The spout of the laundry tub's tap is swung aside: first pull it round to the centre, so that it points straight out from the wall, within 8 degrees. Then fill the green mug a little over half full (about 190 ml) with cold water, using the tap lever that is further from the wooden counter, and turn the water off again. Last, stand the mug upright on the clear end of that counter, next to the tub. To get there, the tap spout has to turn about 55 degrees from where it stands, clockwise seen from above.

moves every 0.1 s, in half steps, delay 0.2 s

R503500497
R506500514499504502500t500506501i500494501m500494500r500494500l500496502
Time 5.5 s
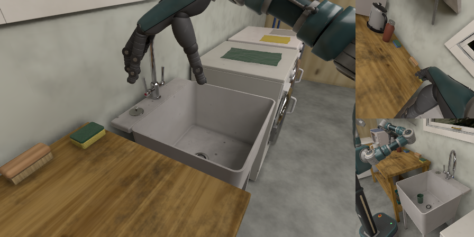C534 R496532338499600500401499513096t515488623i521606624m504606625r487607622l472604602e540500413

R510502543496510505500t500511501i500489501m500488500r500488500l500491504
R514506577493516508500t500508501i500488501m500488500r500488500
R517508601492522512500t500506500i500495500m500495500r500495500
R520508613491524514500t500501500i500501500r500497500l500497502
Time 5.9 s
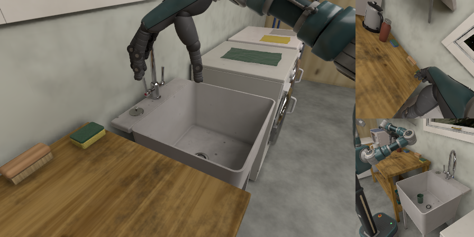C534 R497532343497600498402497518086t515496624i521596626m504597625r488598622l472598605e543501416

R522508613491526514500t500509501i500497500m500498500r500498500
R520510611490526514500t500503500i500498500
R520510611490526514500t500509501i500496501l501499500
R520510613491526514500t501519500i500491501m500494500
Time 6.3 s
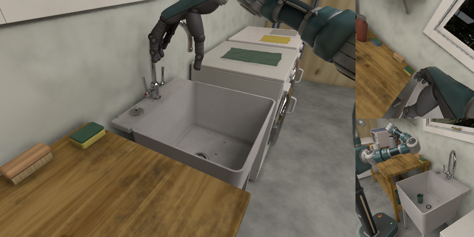C534 R501534367486599493407490535075t515502625i521592626m504594625r488593622l472594607e560510433

R522510613491528514500t500497500i500500499m500499500
R522508613491528516500i500503499
R520508613489528515500t499488499
R520508613490528514500
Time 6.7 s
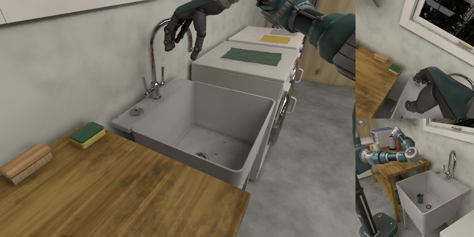C534 R504537391475596489417484553064t515510626i521588626m504590625r488593622l473590609e584521442

R520510611490528514500
R522510611491528516500
R522510611491528516500
R522510611490528514500
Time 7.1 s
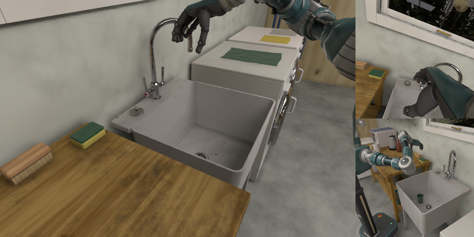C534 R508538415462592487431481570074t515502625i521591625m504591625r488593622l473590609e606529444

R520510611490526514500e560530481
R520510611491526516500e551532482
R520508611491528516500e545528484
R520510611490528514500
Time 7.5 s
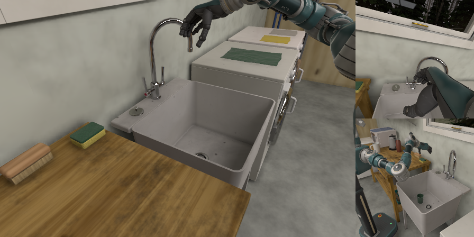C534 R512541438451586489447481583075t515502625i521592625m504591625r488593622l473590609e623534440

R520508611490526514500
R519510608491526514500
R520508606491526514500e510510495
R516508591492522512500
